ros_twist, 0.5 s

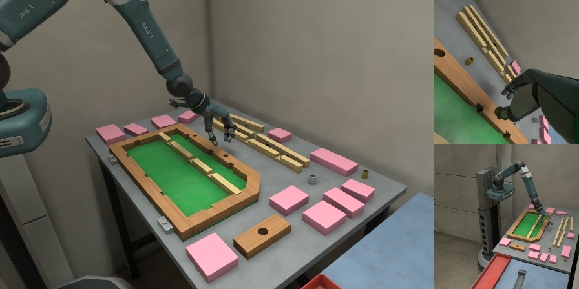R 631 -39 72, 5 -22 -97, 98 22 0, 31, tips 15 24 124, 21 69 126, 4 70 125. Base. Camera 297 -835 524, 33 82 -48, 92 -39 -5

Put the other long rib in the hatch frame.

twist: {linear: {x: 0.223, y: 0.042, z: -0.021}, angular: {x: 0.06, y: 0.02, z: 0.00}}
gripper: {position: 0.031}
thumb: {thumb_x: 0.000, thumb_y: 0.000, thumb_z: 0.000}
index: {index_x: 0.000, index_y: 0.000, index_z: 0.000}
middle: {middle_x: 0.000, middle_y: 0.000, middle_z: 0.000}
cmd_vel: {linear: {x: 0.000, y: 0.000}, angular: {z: 0.000}}
